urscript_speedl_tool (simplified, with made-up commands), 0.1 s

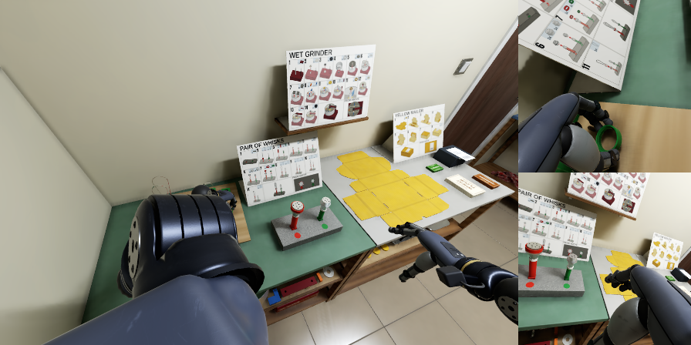R 361 491 240, -24 93 27, 19 -23 95, 96, tips 15 -12 123, 21 106 124, 4 106 125, -13 107 122, -28 104 102. L -142 736 562, 0 100 0, -54 0 -84, 32, tips 15 -22 124, 24 -68 125, 5 -70 125, -10 -40 62, -21 -39 56. Base. Head 61 42. Camera 770, 0 67 75, 100 0 0

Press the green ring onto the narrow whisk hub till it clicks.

right: speedl(in_tool([0.000, 0.000, 0.000, 0.00, 0.00, 0.00]), a=5)
right: rq_move(0)
right: set_thumb([0.000, 0.000, 0.000])
right: set_index([0.000, 0.000, 0.000])
right: set_middle([0.000, 0.000, 0.000])
right: set_ring([0.000, 0.000, 0.000])
right: set_little([0.000, 0.000, 0.000])
left: speedl(in_tool([0.047, -0.023, -0.193, -0.01, 0.00, 0.29]), a=5)
left: rq_move(209)
left: set_thumb([0.000, 0.000, 0.000])
left: set_index([0.000, 0.000, 0.000])
left: set_middle([0.000, 0.000, 0.000])
left: set_ring([0.001, 0.001, -0.014])
left: set_little([-0.003, 0.000, -0.009])
set_base([0.000, 0.000, 0.00])
set_head([0.00, 0.00])
